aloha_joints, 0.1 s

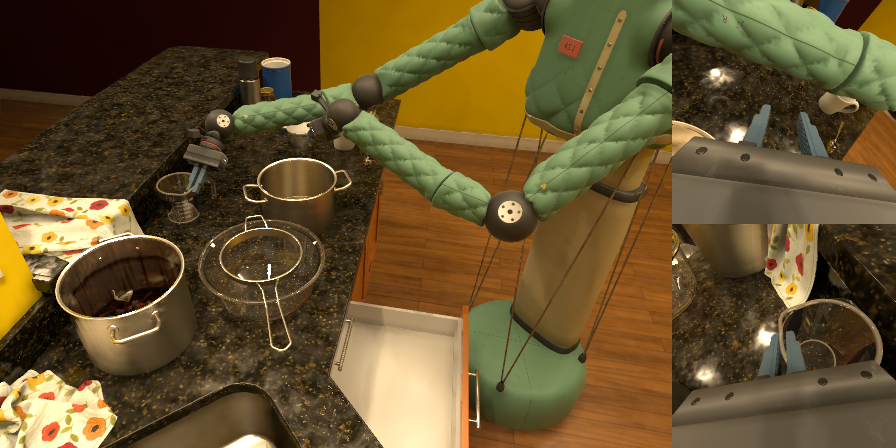R joints 40 39 -22 60 -99 52 -57, 1020 -538 1021, 67 45 -59, 61 -79 10, 8. L joints 51 -7 -70 82 -114 54 -18, 624 -503 1107, -10 -80 -59, -99 5 9, 38. Torso joints 915. Camera 1317 665 1799, -43 -66 -61, -84 54 0
[0.887, -0.126, -1.224, 1.435, -1.983, 0.940, -0.315, 0.35, 0.691, 0.677, -0.383, 1.050, -1.720, 0.908, -0.994, 0.08, 0.915]

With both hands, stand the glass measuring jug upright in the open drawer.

[0.887, -0.127, -1.225, 1.436, -1.985, 0.941, -0.313, 0.35, 0.620, 0.725, -0.369, 1.146, -1.708, 0.898, -0.951, 0.00, 0.915]
